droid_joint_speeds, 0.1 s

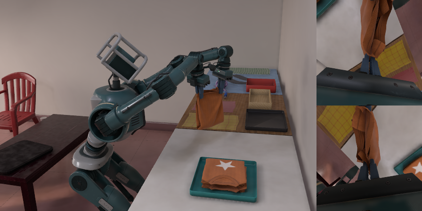R joints 124 4 -90 73 -58 86 18, 433 96 275, 9 26 -96, 81 -58 -8, 7. L joints 122 22 -102 54 117 -113 -109, 531 195 273, -11 1 -99, -61 79 7, 4. Torso joints 218. Base. Camera 554 -1613 781, -18 93 -31, 98 18 -3

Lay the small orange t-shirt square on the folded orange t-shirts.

[-0.01, 0.03, 0.00, 0.02, 0.00, -0.01, -0.01, 0.95, -0.01, -0.04, 0.00, -0.04, 0.00, -0.01, -0.01, 0.96, 0.000, 0.011, -0.020, -0.08]
